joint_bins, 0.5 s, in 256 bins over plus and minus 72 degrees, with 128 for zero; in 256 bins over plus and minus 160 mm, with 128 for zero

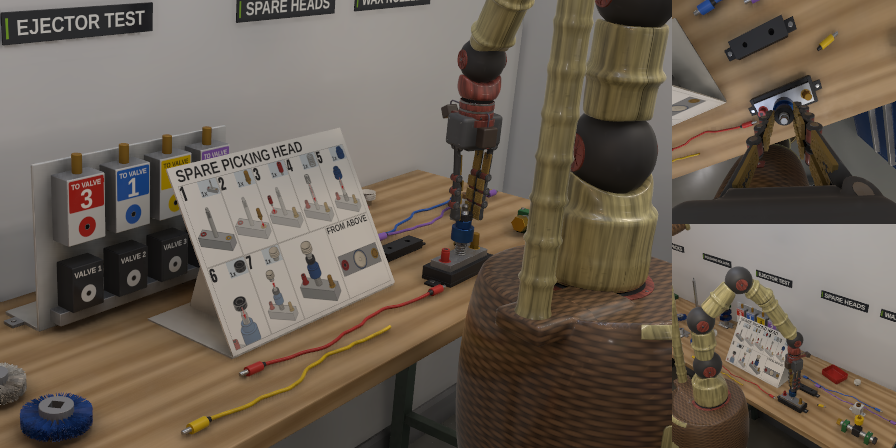R joints 18 -2 37 112 0 32 167, 429 -129 131, 1 0 -100, -9 -100 0, 30. Torso joints 275. Base. Camera -799 1128 692, 75 -58 -33, -60 -80 6

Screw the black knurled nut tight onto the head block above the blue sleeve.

128 128 128 128 129 128 106 86 128 128 128 128
